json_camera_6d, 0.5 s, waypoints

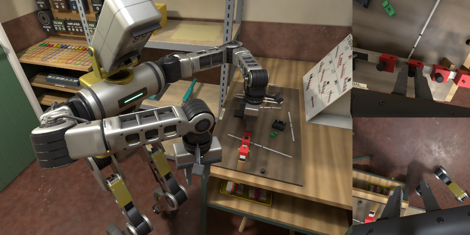R 56 162 661, 5 79 61, -98 15 -11, 35. L 282 34 957, 4 78 62, -34 59 -73, 14. Base. Camera 1547, -5 -79 -61
{"right": {"position": [0.056, 0.162, 0.661], "rotation": [0.184, 0.597, -0.781, -0.982, 0.154, -0.114], "gripper": 0.035}, "left": {"position": [0.282, 0.034, 0.957], "rotation": [0.939, 0.179, -0.295, -0.342, 0.593, -0.729], "gripper": 0.014}, "base": [0.000, 0.000, 0.000]}

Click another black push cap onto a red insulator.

{"right": {"position": [0.057, 0.162, 0.660], "rotation": [0.184, 0.597, -0.781, -0.981, 0.154, -0.114], "gripper": 0.035}, "left": {"position": [0.283, 0.034, 0.956], "rotation": [0.939, 0.178, -0.295, -0.342, 0.594, -0.729], "gripper": 0.029}, "base": [0.000, 0.000, 0.000]}
